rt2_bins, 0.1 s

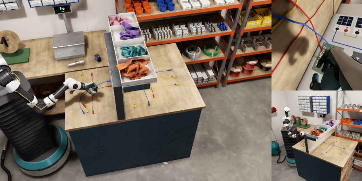R 562 -416 90, 39 -69 -60, 77 61 -20, 7, tips 18 31 106, 18 63 107, 6 43 74, -9 40 66, -21 38 58. Base. Camera -52 -1787 1691, 41 54 -73, 78 -62 -3

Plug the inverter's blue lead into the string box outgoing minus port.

0 109 121 126 132 128 111 236 128 128 128 128 128 128 128 128 128 128 128 128 128 128 128 128 128 128
